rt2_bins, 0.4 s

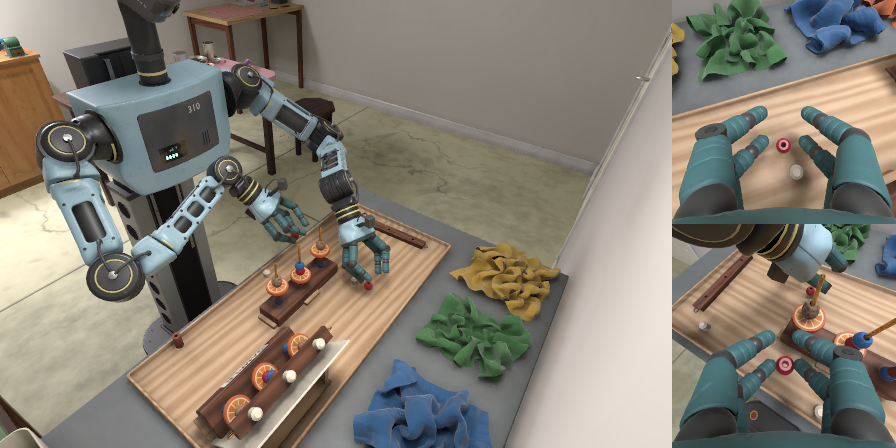R 410 64 117, 63 37 -68, 50 -87 0, 17, tips 19 -17 131, 19 16 131, -19 19 132, -19 -17 131. L 612 96 70, 69 -25 -68, -34 -94 0, 34, tips 19 25 131, 19 -25 131, -19 -25 131, -19 25 131. Base. Camera 910 -486 736, -45 64 -63, 81 59 2

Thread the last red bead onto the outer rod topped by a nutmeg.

0 155 71 174 128 128 128 216 128 128 128 128 128 128 128 126 127 128 129 128 128 128 128 128 128 128 178 128 128 128 128 128 128 128 128 128 128 128 128 128 128 128
